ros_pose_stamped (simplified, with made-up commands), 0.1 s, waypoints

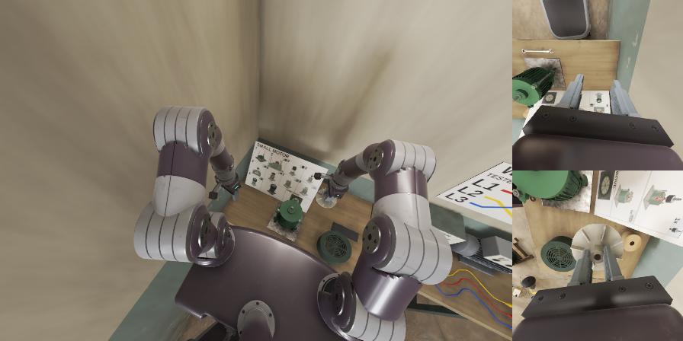R 469 -151 244, 1 0 -100, 97 23 1, 24. L 284 263 298, -1 0 -100, 28 96 0, 50. Base. Camera 9 27 980, 52 22 -83, 38 -92 0
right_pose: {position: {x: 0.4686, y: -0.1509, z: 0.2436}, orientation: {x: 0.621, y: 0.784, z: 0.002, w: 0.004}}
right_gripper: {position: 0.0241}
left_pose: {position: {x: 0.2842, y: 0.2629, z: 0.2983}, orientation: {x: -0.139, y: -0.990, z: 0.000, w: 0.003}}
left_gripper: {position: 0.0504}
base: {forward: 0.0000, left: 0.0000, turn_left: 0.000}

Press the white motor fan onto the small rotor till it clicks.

right_pose: {position: {x: 0.4059, y: -0.0677, z: 0.2700}, orientation: {x: 0.620, y: 0.785, z: 0.002, w: 0.001}}
right_gripper: {position: 0.0140}
left_pose: {position: {x: 0.2841, y: 0.2631, z: 0.2983}, orientation: {x: -0.144, y: -0.990, z: -0.001, w: 0.002}}
base: {forward: 0.0007, left: 0.0006, turn_left: 0.000}
